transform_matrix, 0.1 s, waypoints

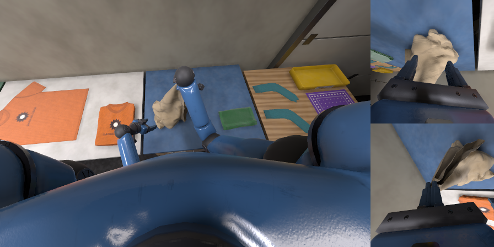R 561 -39 1177, 58 0 -82, -79 26 -56, 4. L 429 192 959, 47 -42 -77, 66 75 0, 70. Base. Head -6 67. Camera 88 -6 1725, 38 -4 -92, -11 -99 0
right matrix: -0.213 -0.789 0.577 0.561 -0.966 0.260 -0.002 -0.039 -0.148 -0.557 -0.817 1.177; gripper: 0.004
left matrix: -0.581 0.662 0.474 0.429 0.509 0.750 -0.423 0.192 -0.635 -0.004 -0.772 0.959; gripper: 0.070
base: 0.000 0.000 0.000
head: -0.106 1.174

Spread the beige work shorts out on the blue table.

right matrix: -0.214 -0.789 0.576 0.567 -0.966 0.259 -0.003 -0.044 -0.147 -0.557 -0.817 1.164; gripper: 0.006
left matrix: -0.582 0.663 0.471 0.422 0.507 0.749 -0.427 0.175 -0.636 -0.010 -0.772 0.958
